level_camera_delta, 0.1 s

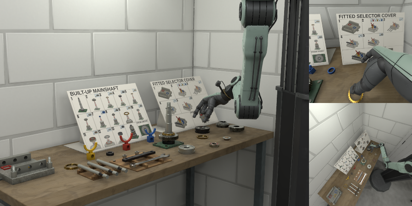R 235 444 2095, -54 82 -21, -35 0 94, 65, tips 19 -2 149, 20 113 150, 8 52 89, -13 48 79. Base. Camera 1362, 0 17 98, 100 0 0

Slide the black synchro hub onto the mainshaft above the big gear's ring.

R530507544500499500501t500500500i500500500m500500500r500500500 B500500500
